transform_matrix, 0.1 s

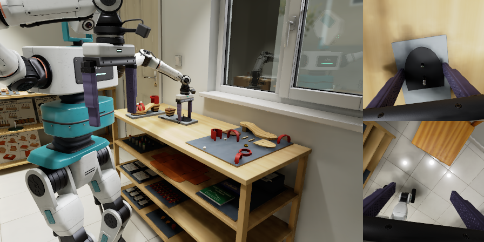R 459 -277 319, 0 0 -100, 0 -100 0, 128. L 207 726 30, 0 0 -100, -33 -94 0, 87. Base. Camera 851 -740 472, -40 87 -28, 91 42 1
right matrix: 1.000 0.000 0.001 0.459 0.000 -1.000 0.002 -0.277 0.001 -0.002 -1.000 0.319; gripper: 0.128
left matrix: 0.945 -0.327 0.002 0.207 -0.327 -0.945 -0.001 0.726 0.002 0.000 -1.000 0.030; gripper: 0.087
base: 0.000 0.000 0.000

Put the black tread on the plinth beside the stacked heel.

right matrix: 1.000 0.000 0.000 0.459 0.000 -1.000 0.000 -0.276 0.000 0.000 -1.000 0.319
left matrix: 0.944 -0.329 -0.002 0.207 -0.329 -0.944 -0.003 0.726 -0.001 0.004 -1.000 0.029; gripper: 0.077
